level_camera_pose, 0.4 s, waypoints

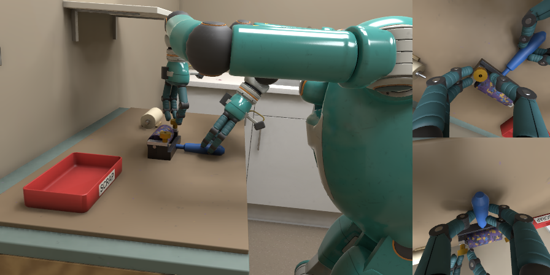R 27 275 854, -55 83 -12, -10 -21 -97, 18, tips 0 -18 145, 12 19 147, -12 15 145. L -68 224 924, 0 100 -1, 47 -1 -88, 29, tips 0 24 145, 12 -23 147, -12 -23 147. Base. Camera 309, 2 29 96, 100 -7 0
R507569464445583488490479403018t500500500i500500500m500500500 L483556481500600499547499412029t500500500i500500500m500500500 B500500500

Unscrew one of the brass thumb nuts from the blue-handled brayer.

R507569464445583488490479403003t500511496i500490497m500495499 L483557481500600499547499412005t500492499i500508499m500507499
